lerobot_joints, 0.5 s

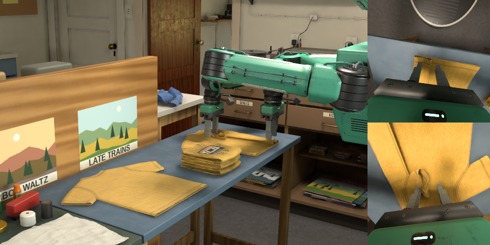R joints 86 9 -95 70 -93 84 -119, 666 22 27, 0 -1 -100, -1 100 -1, 44. L joints 97 14 -105 113 90 -74 98, 433 -35 47, 1 -2 -100, 1 100 -2, 36. Torso joints 495. Base. Camera -327 1707 579, 54 -80 -25, -83 -56 1
{"right_j1.pos": 85.9, "right_j2.pos": 8.5, "right_j3.pos": -94.6, "right_j4.pos": 69.6, "right_j5.pos": -92.5, "right_j6.pos": 83.8, "right_j7.pos": -119.0, "right_grip.pos": 40, "left_j1.pos": 96.8, "left_j2.pos": 13.7, "left_j3.pos": -105.0, "left_j4.pos": 113.4, "left_j5.pos": 90.1, "left_j6.pos": -73.9, "left_j7.pos": 98.4, "left_grip.pos": 33, "t1.pos": 495.1, "forward.pos": 0.0, "left.pos": 0.0, "turn_left.pos": 0.0}

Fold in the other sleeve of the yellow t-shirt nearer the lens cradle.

{"right_j1.pos": 85.7, "right_j2.pos": 5.1, "right_j3.pos": -94.6, "right_j4.pos": 67.5, "right_j5.pos": -92.6, "right_j6.pos": 83.9, "right_j7.pos": -117.8, "right_grip.pos": 40, "left_j1.pos": 98.0, "left_j2.pos": 16.8, "left_j3.pos": -104.9, "left_j4.pos": 115.6, "left_j5.pos": 91.0, "left_j6.pos": -75.4, "left_j7.pos": 97.3, "left_grip.pos": 30, "t1.pos": 495.1, "forward.pos": 0.0, "left.pos": 0.0, "turn_left.pos": 0.0}
